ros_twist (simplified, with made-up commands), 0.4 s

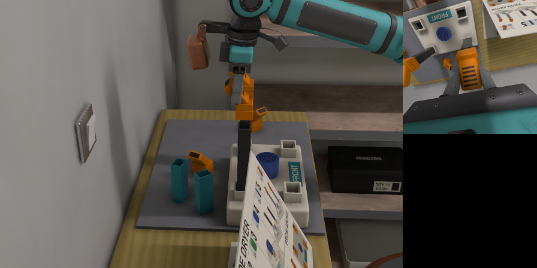R 660 -16 348, 8 -2 -100, 23 97 0, 41. Base. Camera 892 1083 873, -12 -86 -49, -99 15 -2

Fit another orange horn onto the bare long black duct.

twist: {linear: {x: 0.001, y: 0.001, z: -0.023}, angular: {x: 0.00, y: 0.00, z: 0.00}}
gripper: {position: 0.035}
cmd_vel: {linear: {x: 0.000, y: 0.000}, angular: {z: 0.000}}
